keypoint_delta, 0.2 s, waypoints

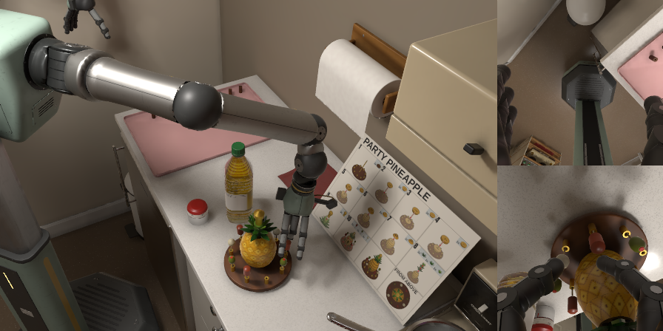R 111 993 831, -16 99 -3, -6 -4 -100, 32, tips 0 -25 145, 23 102 129, 0 24 146, -23 100 131. L -559 804 1563, 0 100 0, 93 0 -36, 126, tips 0 76 145, 23 -74 147, 0 -74 147, -23 -74 147. Base. Camera 1113, 0 68 73, 100 0 0

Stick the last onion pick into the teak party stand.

R504505548505500504506500495t500499500i500500500m500500500r500503498 L500500501501501499501501499 B500500500
